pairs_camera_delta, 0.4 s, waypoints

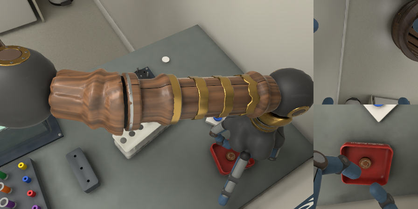R 214 122 658, -2 50 86, 91 36 -19, 27, tips 0 -24 163, 145 0 159, 0 23 163, -142 0 161. L -177 -543 981, -2 51 86, -6 86 -51, 195, tips 0 110 179, 110 0 179, 0 -110 179, -110 0 179. Base. Camera 688, 2 -50 -86

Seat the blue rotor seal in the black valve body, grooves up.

R: position x=+0 y=-8 z=-12 rotation rx=+0.0 ry=-0.1 rz=+0.0 grip=-1 thumb thumb_x=+0 thumb_y=+0 thumb_z=+0 index index_x=+1 index_y=+0 index_z=-1 middle middle_x=+0 middle_y=+0 middle_z=+0 ring ring_x=-4 ring_y=+0 ring_z=-3 | L: position x=+0 y=+0 z=+0 rotation rx=+0.0 ry=+0.1 rz=+0.0 | base forward=+0 left=+0 turn_left=+0.0
